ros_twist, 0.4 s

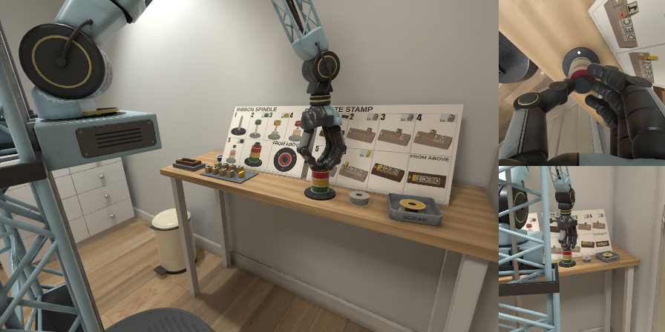R 619 -233 113, 3 -1 -100, 88 -47 3, 26, tips 0 -24 176, 30 16 176, 0 26 179, -30 17 177. Base. Camera -14 -654 347, 60 74 -31, 76 -65 -6

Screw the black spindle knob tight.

twist: {linear: {x: 0.000, y: 0.002, z: 0.000}, angular: {x: 0.01, y: 0.00, z: -2.00}}
gripper: {position: 0.011}
thumb: {thumb_x: 0.000, thumb_y: 0.000, thumb_z: 0.000}
index: {index_x: 0.000, index_y: 0.000, index_z: 0.000}
middle: {middle_x: 0.000, middle_y: 0.000, middle_z: 0.000}
ring: {ring_x: 0.000, ring_y: 0.000, ring_z: 0.000}
cmd_vel: {linear: {x: 0.000, y: 0.000}, angular: {z: 0.000}}
